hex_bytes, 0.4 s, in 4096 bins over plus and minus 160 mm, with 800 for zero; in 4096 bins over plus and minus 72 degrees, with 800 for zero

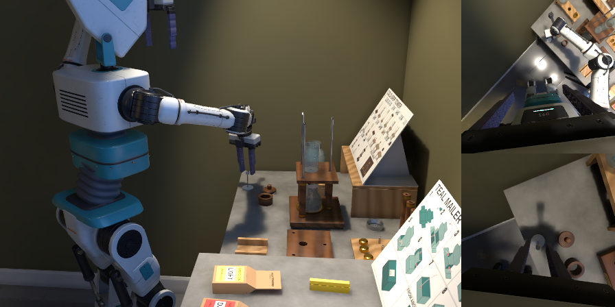R 48 750 1851, 6 99 8, 79 0 -61, 42. L -261 205 1748, 0 100 0, 72 0 -69, 128. Base. Camera 1555, -1 34 94, 100 3 0

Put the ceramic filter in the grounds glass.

7FD80180E800800800F1E800800800800800800000800800800
